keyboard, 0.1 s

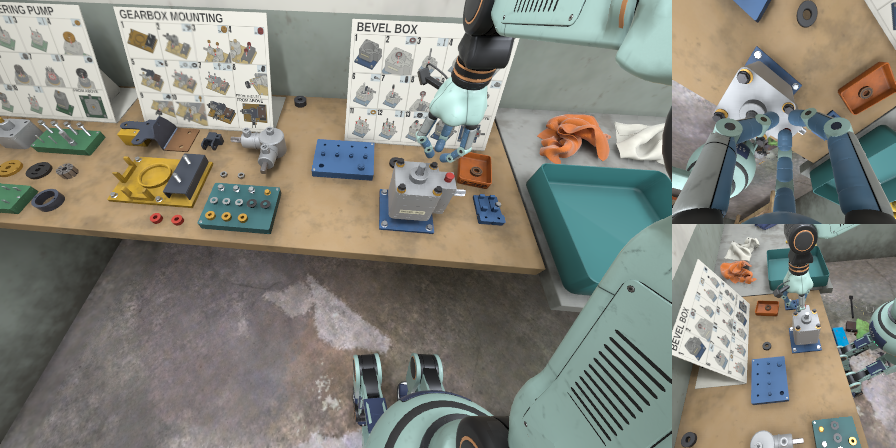R 212 385 418, 0 100 0, 100 0 7, 15, tips 0 -15 146, 15 6 146, -13 9 146. Camera 560, 0 85 53, 100 0 0

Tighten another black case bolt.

> a4 r5 s3 q12
